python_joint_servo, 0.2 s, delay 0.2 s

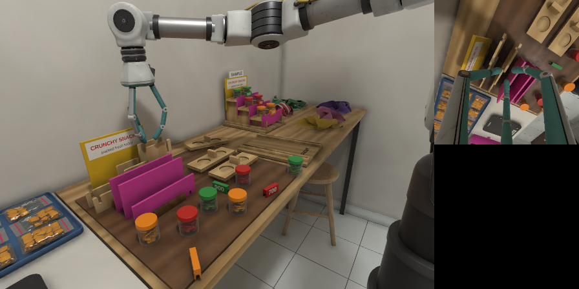R joints 80 4 -74 52 -108 94 46, 635 78 164, 1 0 -100, -100 0 -1, 27, tips 0 -20 199, 17 10 199, -17 10 199. Torso joints 413. Base. Camera 73 414 370, 62 -70 -36, -76 -65 -6
arm.servo_j([1.392, 0.074, -1.294, 0.909, -1.893, 1.647, 0.794])
arm.gripper.move(0.027)
arm.move_thumb(0.000, -0.020, 0.199)
arm.move_index(0.017, 0.010, 0.199)
arm.move_middle(-0.017, 0.010, 0.199)
torso.move(0.413)
base.move(0.000, 0.000, 0.000)

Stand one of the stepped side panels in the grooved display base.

arm.servo_j([1.352, 0.071, -1.313, 0.894, -1.911, 1.601, 0.786])
arm.gripper.move(0.020)
arm.move_thumb(0.000, -0.016, 0.199)
arm.move_index(0.013, 0.008, 0.199)
arm.move_middle(-0.013, 0.008, 0.199)
